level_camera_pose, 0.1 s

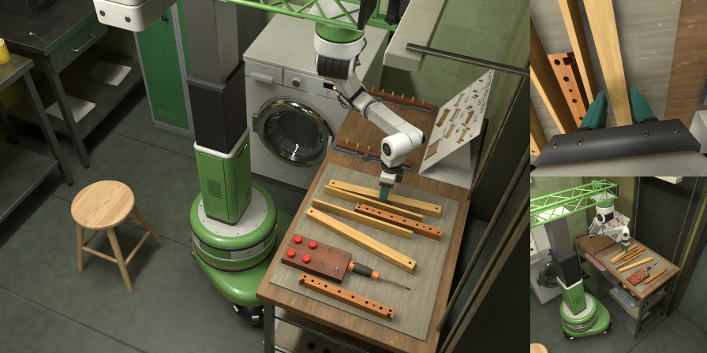R 414 1393 1213, 0 100 0, 33 0 94, 42. Base. Camera 2311, -1 73 68, 100 1 0
R604848553500600500533500594042 B500500500

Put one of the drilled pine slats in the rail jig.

R603850553500600500533500595042
